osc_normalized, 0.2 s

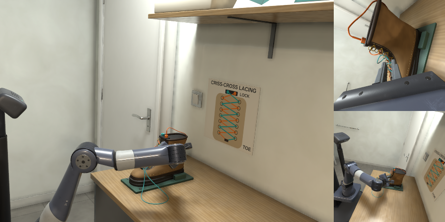R 552 -74 149, 32 87 -38, 51 -49 -70, 15. Base. Camera -205 -1167 642, 56 80 -21, 83 -56 6

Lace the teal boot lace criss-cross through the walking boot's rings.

[0.006, -0.001, 0.000, 0.005, -0.001, 0.018, 0.73, 0.000, 0.000, 0.000]
